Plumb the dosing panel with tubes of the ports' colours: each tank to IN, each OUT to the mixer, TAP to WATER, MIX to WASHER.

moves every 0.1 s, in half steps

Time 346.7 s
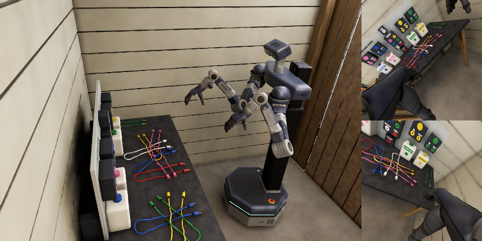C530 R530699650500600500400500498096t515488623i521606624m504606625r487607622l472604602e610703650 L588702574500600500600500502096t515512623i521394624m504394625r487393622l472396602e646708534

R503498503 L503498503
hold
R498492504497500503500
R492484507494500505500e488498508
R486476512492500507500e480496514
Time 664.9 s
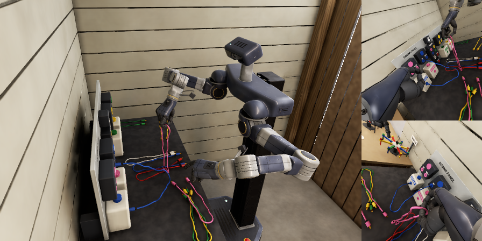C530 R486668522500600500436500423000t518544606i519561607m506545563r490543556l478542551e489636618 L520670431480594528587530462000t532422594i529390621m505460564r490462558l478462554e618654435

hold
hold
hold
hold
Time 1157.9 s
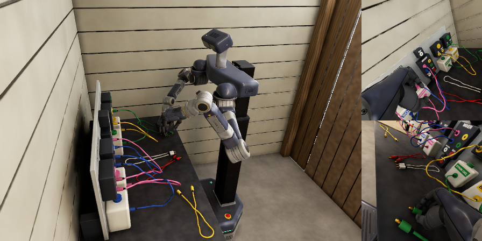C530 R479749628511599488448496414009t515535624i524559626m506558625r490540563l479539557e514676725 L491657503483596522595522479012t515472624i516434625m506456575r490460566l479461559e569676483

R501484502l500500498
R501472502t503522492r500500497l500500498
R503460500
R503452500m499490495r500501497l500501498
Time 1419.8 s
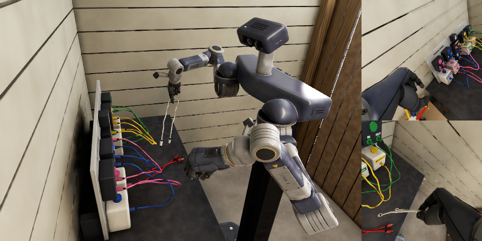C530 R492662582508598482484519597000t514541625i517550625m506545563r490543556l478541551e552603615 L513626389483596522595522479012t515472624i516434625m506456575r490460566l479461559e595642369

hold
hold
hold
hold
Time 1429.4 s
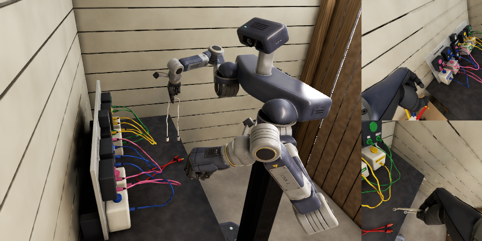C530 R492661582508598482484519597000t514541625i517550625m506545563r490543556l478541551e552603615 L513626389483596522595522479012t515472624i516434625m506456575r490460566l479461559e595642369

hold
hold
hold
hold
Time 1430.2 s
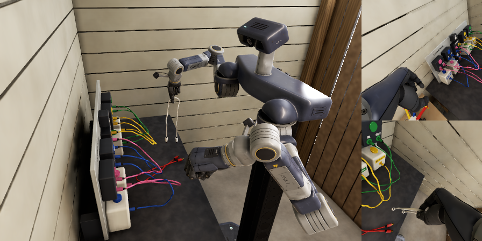C530 R492661582508598482484519597000t514541625i517550625m506545563r490543556l478541551e552603615 L513626389483596522595522479012t515472624i516434625m506456575r490460566l479461559e595642369

hold
hold
hold
R500500500500504500500
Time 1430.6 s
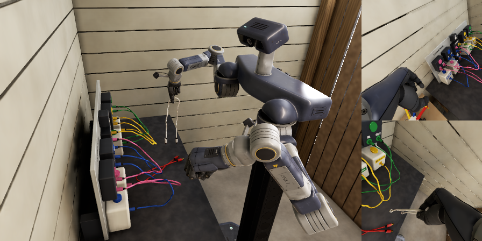C530 R492661582508598482484519597000t514541625i517550625m506545563r490543556l478541551e552603615 L513626389483596522595522479012t515472624i516434625m506456575r490460566l479461559e595642369

R497504500501508502500
R494506500501516502500
R492508499501522502500
R490510498503526503500
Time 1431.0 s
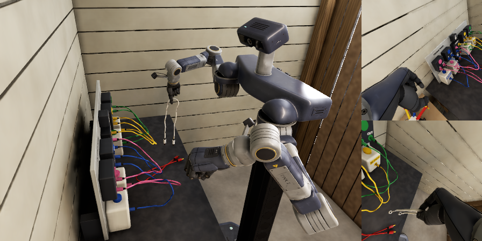C530 R490663582505598482495518598000t514541625i517550625m506545563r490543556l478541551e548604615 L513626389483596522595522479012t515472624i516434625m506456575r490460566l479461559e595642369

R490510498503528503500
R489510499503526503500
R490512501501526502500e469500492
R490512501501528502500e474486491
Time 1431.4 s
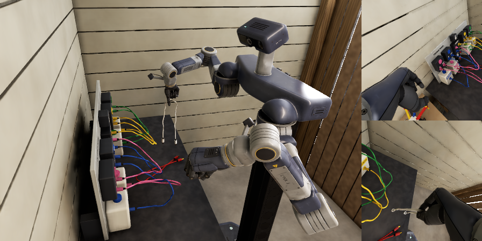C530 R487665582500599483512517598000t514541625i517550625m506545563r490543556l478541551e542605614 L513626389483596522595522479012t515472624i516434625m506456575r490460566l479461559e595642369

R490512503503526503500e475488490
R489516509504524502500e479498494
R490518516503522500500e486496496
R495520531501516502500e499498498
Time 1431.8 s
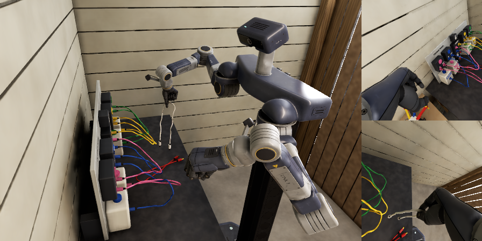C530 R484669584496599486533515593000t514541625i517550625m506545563r490543556l478541551e537603612 L513626389483596522595522479012t515472624i516434625m506456575r490460566l479461559e595642369

R499518548
R502516564
R506518574500498500500
R505520577500494500500e538506510
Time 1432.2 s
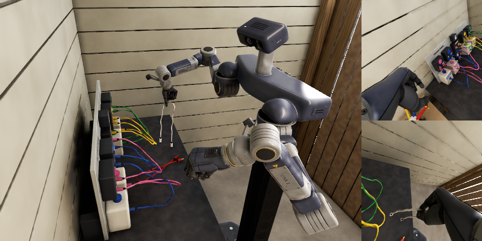C530 R484673595495599486536515592000t514541625i517550625m506545563r490543556l478541551e544605614 L513626389483596522595522479012t515472624i516434625m506456575r490460566l479461559e595642369

R504524575503492500500e533506508
R503530574503492500500e526512506
R503538571503492500500e524516506
R503542568503490500500e518520506
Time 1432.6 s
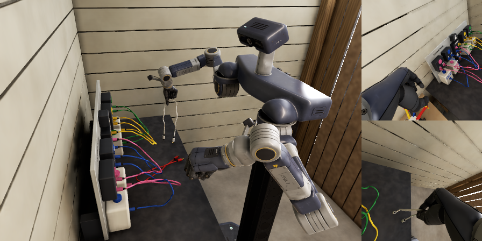C530 R484679611496599487530514594000t514541625i517550625m506545563r490543556l478541551e551607616 L513626389483596522595522479012t515472624i516434625m506456575r490460566l479461559e595642369

R503546566503490500500e515520505
R504548563504490502500
R502550561504490502500
R504554557503492500500
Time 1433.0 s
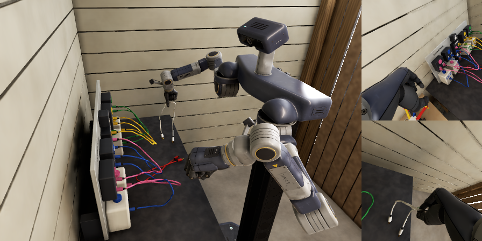C530 R484692627498599489522512597000t514541625i517550625m506545563r490543556l478541551e554613617 L513626389483596522595522479012t515472624i516434625m506456575r490460566l479461559e595642369

R503556556503492500500
R503558553504492502500e498528501
R503562550506492500500
R503562547504494499500
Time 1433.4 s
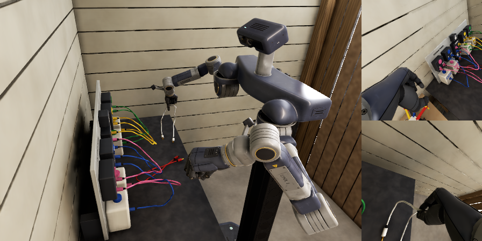C530 R485703638498600490517510598000t514541625i517550625m506545563r490543556l478541551e554620617 L513626389483596522595522479012t515472624i516434625m506456575r490460566l479461559e595642369

R502564546503494500500
R502566543504494502500
R503568540506494500500
R501570536506494500500
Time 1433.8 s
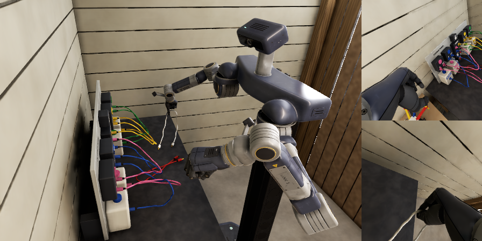C530 R485720649499600493511507599000t514541625i517550625m506545563r490543556l478541551e552630617 L513625389483596522595522479012t515472624i516434625m506456575r490460566l479461559e595642369

R502572530506494500500
R502572527506496500500
R502568524504496502500
R502562517504494502500e479538484
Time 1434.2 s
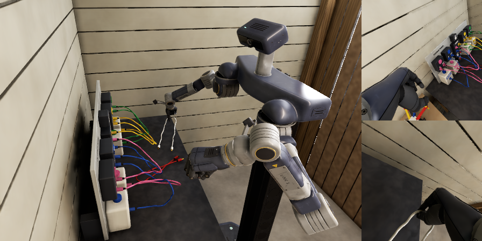C530 R485736656500600496507504600000t514541625i517550625m506545563r490543556l478541551e548641614 L513626389483596522595522479012t515472624i516434625m506456575r490460566l479461559e595642369

R503554513506496500500
R502544509506496500500t502510497i501492497m500499503r500499502l500499501 L504500499
R503536503t501504498i500499499m500499506r500498506l501498505
R503524503t501490499i499511500m500498508r500497507l501497506
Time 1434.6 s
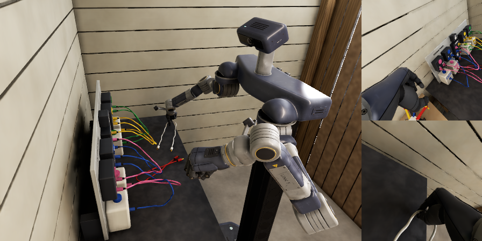C530 R485747658500600499504501600000t514541625i517552626m506544565r490541558l478540552e544648611 L513626389483596522595522479012t515472624i516434625m506456575r490460566l479461559e595642369

R501514502503500500500t501497499i499505500m500499508r500499507l501499507
R500506500t501490500i499510500m500500503
Rt500490500i499510500m500500502r500501503
Ri499509500m500501502r500500502l500500501
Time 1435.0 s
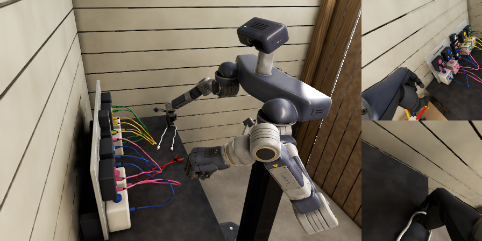C530 R485749658500600500504500600006t515532624i516562625m506543572r490540565l479539559e543650610 L513626389483596522595522479012t515472624i516434625m506456575r490460566l479461559e595642369

Rt500494500
hold
hold
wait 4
R503494500
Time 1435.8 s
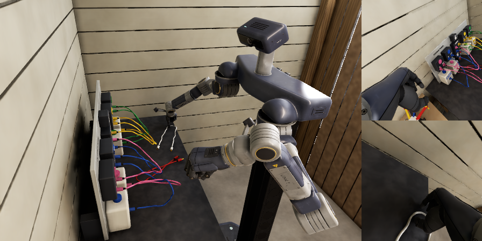C530 R485749658500600500504500600015t515526624i515567626m506544574r490540566l479539559e543650610 L513626389483596522595522479012t515472624i516434625m506456575r490460566l479461559e595642369

R503488500
R502476499
R502466496
R502458493e515468514
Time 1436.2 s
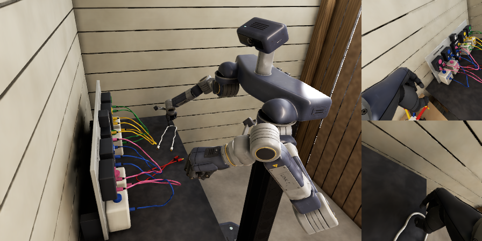C530 R485745658500600500504500600015t515526624i515567626m506544574r490540566l479539559e545647611 L513626389483596522595522479012t515472624i516434625m506456575r490460566l479461559e595642369

R503456492e515464514
R503464492
R503476495
R500488497
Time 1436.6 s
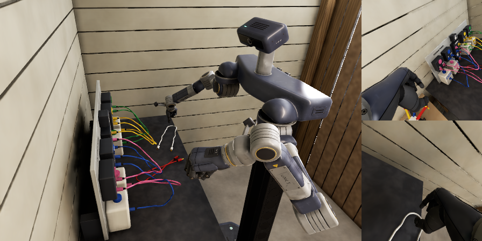C530 R485737657500600500504500600015t515526624i515567626m506544574r490540566l479539559e548641614 L514626389483596522595522479012t515472624i516434625m506456575r490460566l479461559e595642369

hold
hold
R502488493498496501500t500501500
R504480486498494504500
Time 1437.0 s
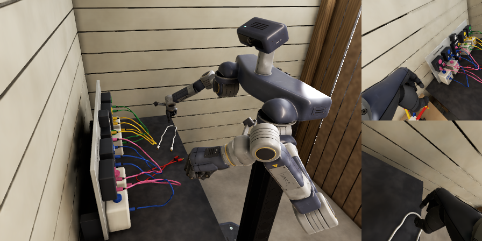C530 R485736656499600500503500600015t515526624i515567626m506544574r490540566l479539559e549640614 L513626389483596522595522479012t515472624i516434625m506456575r490460566l479461559e595642369

R505484490e530508501
R503494495498498501500e528538492
R502500499e525552486
Re524554482
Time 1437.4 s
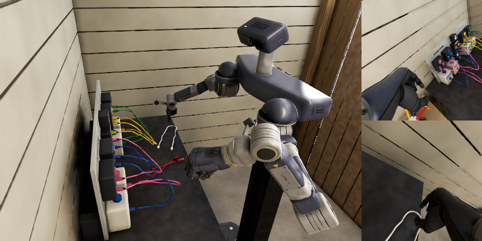C530 R485733654498600499501501600014t515527624i515567626m506544574r490540566l479539559e555646613 L514625389483596522595522479012t515472624i516434625m506456575r490460566l479461559e595642369

Re521554479
Re516554476
Re513554473
Re509552471
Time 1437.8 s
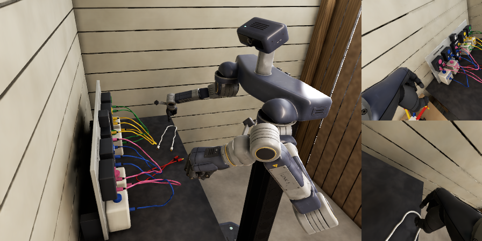C530 R485734654498600499501501600014t515527624i515567626m506544574r490540566l479539559e559658608 L513626389483596522595522479012t515472624i516434625m506456575r490460566l479461559e595642369

Re505550469
Re500548466
Re496546464
Re493542464
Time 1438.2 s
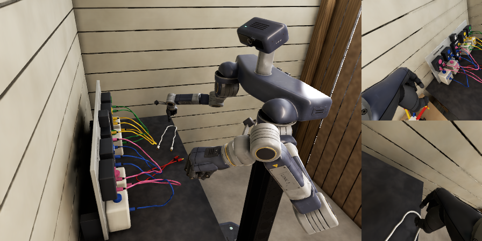C530 R485734654498600499501501600014t515527624i515567626m506544574r490540566l479539559e559668600 L513625389483596522595522479012t515472624i516434625m506456575r490460566l479461559e595642369

Re490540464
Re487538464
Re484536463
R500498500e482532463
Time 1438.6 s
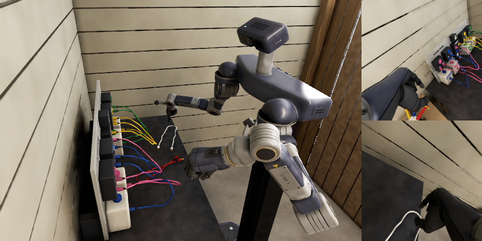C530 R485734654498600499501501600014t515527624i515567626m506544574r490540566l479539559e557677592 L514626389483596522595522479012t515472624i516434625m506456575r490460566l479461559e595642369

Re482528463
Re480526464
Re479522466
Re477520467
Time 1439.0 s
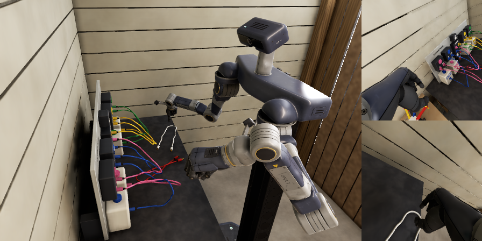C530 R485734654498600499501501600014t515527624i515567626m506544574r490540566l479539559e552682585 L513626389483596522595522479012t515472624i516434625m506456575r490460566l479461559e595642369

Re477516467
Re476514468
Re474512470
R503500500e474512470
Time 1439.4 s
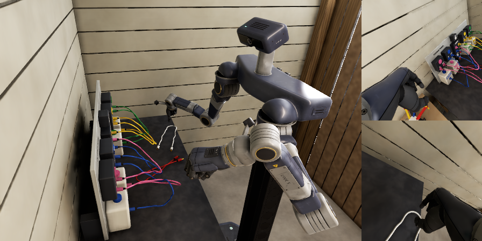C530 R485733654498600499501501600014t515527624i515567626m506544574r490540566l479539559e547686578 L514626389483596522595522479012t515472624i516434625m506456575r490460566l479461559e595642369

R505488493501496502500e485512470
R506462476500488506500e507514471
R509442461497482508500
R509432452493478511500
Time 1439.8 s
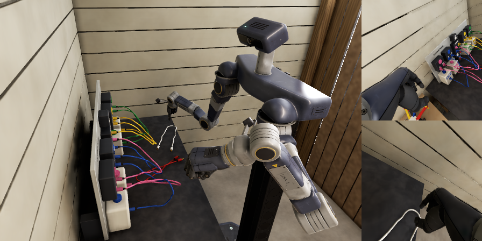C530 R486726650495600498493502600014t515527624i515567626m506544574r490540566l479539559e547689571 L513626389483596522595522479012t515472624i516434625m506456575r490460566l479461559e595642369

R507430447495476512500
R503434442495472512500
R499440440495470512500
R495446439496468514500
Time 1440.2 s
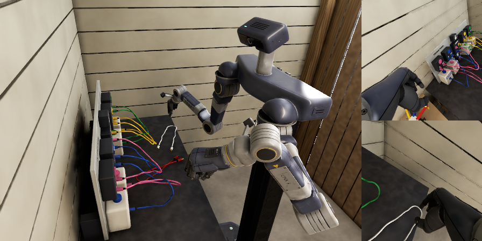C530 R486712637486599492473504596014t515527624i515567626m506544574r490540566l479539559e552692565 L514626389483596522595522479012t515472624i516434625m506456575r490460566l479461559e595642369

R491454437497466515500
R487462435499466517500
R484470438500466516500
R481476440500466516500
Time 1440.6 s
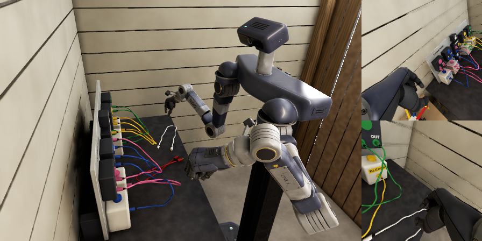C530 R483703622478597488449499586014t515527624i515567626m506544574r490540566l479539559e555694559 L514626389483596522595522479012t515472624i516434625m506456575r490460566l479461559e595642369

R482484445497468515500
R484494451493468514500
R488500458492466512500
R492506462488466510500
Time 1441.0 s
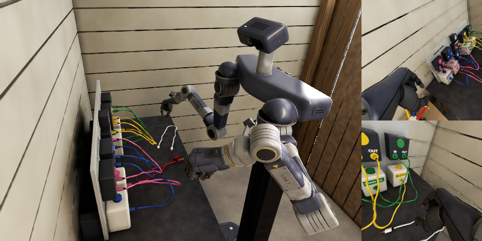C530 R478701611472594478429495570014t515527624i515567626m506544574r490540566l479539559e557694555 L514626389483596522595522479012t515472624i516434625m506456575r490460566l479461559e595642369

R493510467487468509500
R494512471485468507500
R495516473483466504500
R495518475483466502500
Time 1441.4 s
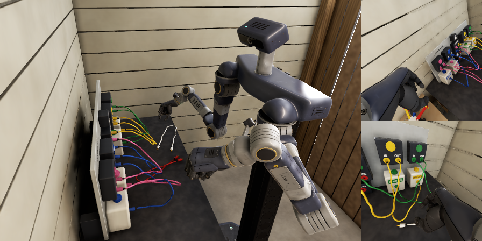C530 R477703604474589464416497554014t515527624i515567626m506544574r490540566l479539559e556694557 L514626389483596522595522479012t515472624i516434625m506456575r490460566l479461559e595642369

R496520480483468502500e496494532
R496522480484470500500
R497520484486474499500
R498512489489482499500
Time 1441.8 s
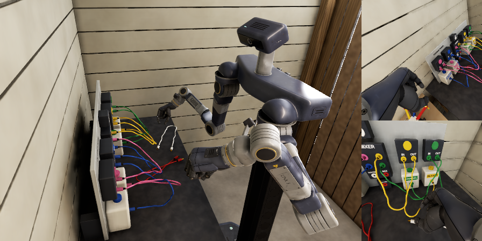C530 R476708598486583446405503530014t515527624i515567626m506544574r490540566l479539559e554693564 L514626389483596522595522479012t515472624i516434625m506456575r490460566l479461559e595642369

R500506494494490500500
R502502496
R502500499498498501500
hold
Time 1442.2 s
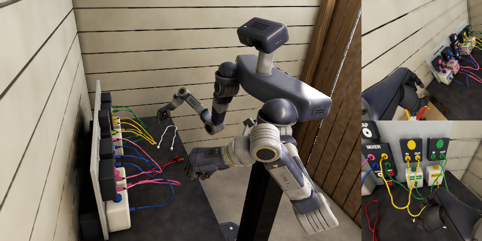C530 R476709596488582443403503525014t515527624i515567626m506544574r490540566l479539559e554692565 L514626389483596522595522479012t515472624i516434625m506456575r490460566l479461559e595642369

hold
R501502502 L501500502
R501510502e503510500 L501510502e497512500
R503524500e501526502 L503524500e497526500
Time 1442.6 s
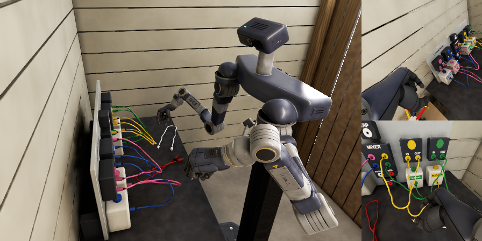C530 R476710597488581443403503525014t515527624i515567626m506544574r490540566l479539559e554693565 L513627389483596522595522479012t515472624i516434625m506456575r490460566l479461559e595643369

R503536500e500538500 L503536500e500538500
R503546500e500542497 L503546500e501546502
R501550502e500542497 L503550503e503550503
R501546502e500542497 L503544503e501544502
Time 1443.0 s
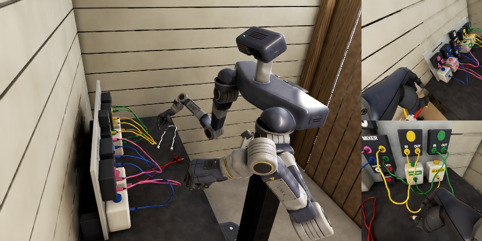C530 R476720596488581443403503525014t515527624i515567626m506544574r490540566l479539559e554702565 L514637389483596522595522479012t515472624i516434625m506456575r490460566l479461559e595653370

R501542502e500540500 L503542500e500542500
R503540500e500540500 L503540500e500542500
R503538500e500540500 L503538500e499540498
R501538502e500540500 L503538500e499538498
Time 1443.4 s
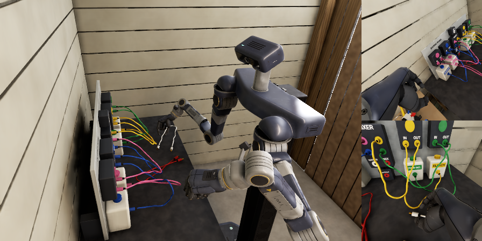C530 R476728597488581443403503525014t515527624i515567626m506544574r490540566l479539559e554711565 L514645389483596522595522479012t515472624i516434625m506456575r490460566l479461559e595662370

R501538502e500540500 L503538500e499538498
R501538502e500540500 L501538502e499538498
R502536499e500540500 L501536502e499538498
R502530499e500540503 L503530500e497532497
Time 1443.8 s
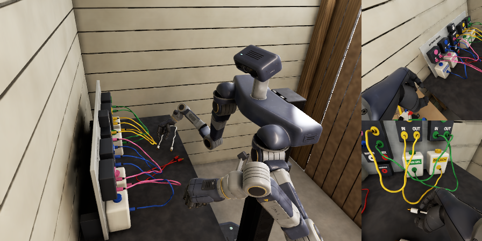C530 R476738596488581443403503525014t515527624i515567626m506544574r490540566l479539559e554719565 L513655389483596522595522479012t515472624i516434625m506456575r490460566l479461559e595671370

R501518502e498530504 L503516500e496520495
hold
hold
R503500500
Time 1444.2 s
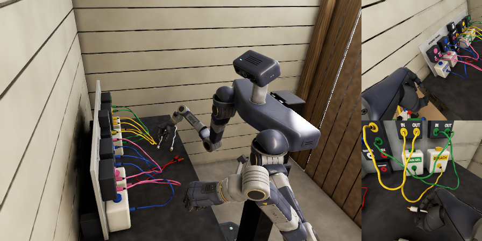C530 R476740597488582443403503525014t515527624i515567626m506544574r490540566l479539559e554723566 L514656389483596522595522479012t515472624i516434625m506456575r490460566l479461559e595673369

hold
hold
R496506498500498500500
R489514493498494501500i500498500
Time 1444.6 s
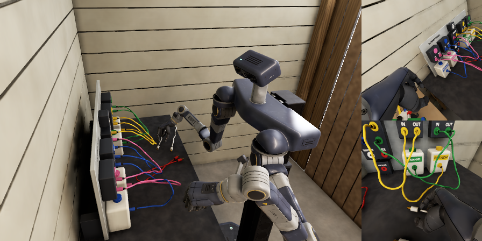C530 R475741596489581443403503523014t515527624i515567626m506544574r490540566l479539559e554723566 L514657389483596522595522479012t515472624i516434625m506456575r490460566l479461559e595673369

R481520490497490505500i500499500
R477526488495488507500
R481526487495490504500
R487524488497494503500
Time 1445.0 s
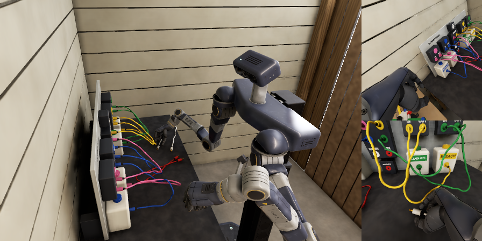C530 R471746593491579440401501516013t515527624i515566626m506544574r490540566l479539559e552722567 L513657389483596522595522479012t515472624i516434625m506456575r490460566l479461559e595673369

R493520492
R498518494
R499514496
R499510498
